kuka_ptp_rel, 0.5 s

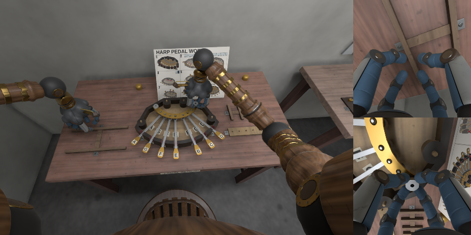R joints 41 43 -72 108 46 -115 95, 622 -147 114, -1 1 -100, 69 -72 -1, 22, tips 0 -21 179, 21 -1 178, 0 21 179, -20 0 178. L joints 69 94 -121 114 -100 60 -110, 553 422 78, 0 -1 -100, -91 -41 0, 38, tips 0 29 179, 29 0 179, -1 -29 178, -28 0 179. Torso joints 408. Base. Head -4 58. Camera 105 -3 818, 52 -4 -85, -8 -100 0

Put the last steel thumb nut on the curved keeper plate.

R: PTP_REL {A1 -0.16, A2 0.09, A3 -0.17, A4 -0.18, A5 -0.20, A6 0.01, A7 44.51}
R: GRIP(7.3)
L: PTP_REL {A1 -0.03, A2 -0.08, A3 -0.06, A4 -0.06, A5 -0.08, A6 -0.03, A7 0.01}
SET_torso({t1 0.9})
